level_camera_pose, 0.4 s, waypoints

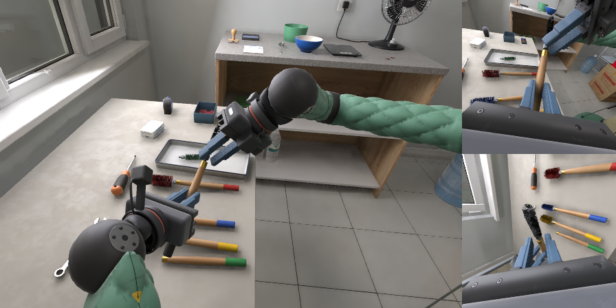R -29 325 433, -71 70 -2, 67 69 27, 24. L -68 378 364, 35 37 86, 92 0 -38, 16. Camera 577, 3 59 81, 100 -4 0
R493581358429570498567569527024 L483594341535537586592500462016

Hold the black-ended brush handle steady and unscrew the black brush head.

R492582358429570498567569527000 L483594341536536586592500462000
